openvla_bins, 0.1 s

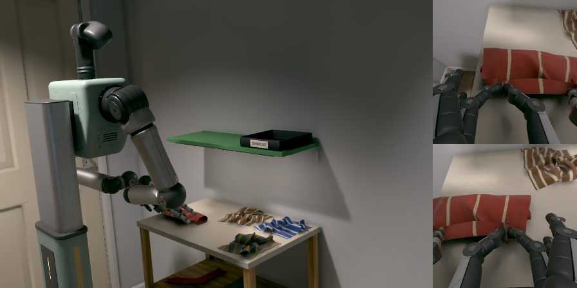R -164 309 1984, 54 61 59, 70 8 -71, 0, tips 0 -7 146, 23 78 145, 0 9 148, -23 78 145. L -253 299 2082, 54 62 58, 68 9 -73, 0, tips 0 5 146, 23 -78 145, 0 -13 147, -23 -78 145. Base. Camera 701, -6 -98 -18

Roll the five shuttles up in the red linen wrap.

128 128 128 128 128 128 0 128 128 128 128 128 128 128 128 128 128 128 128 128 128 128 128 128 128 0 128 128 128 128 128 128 128 128 128 128 128 128 128 128 128
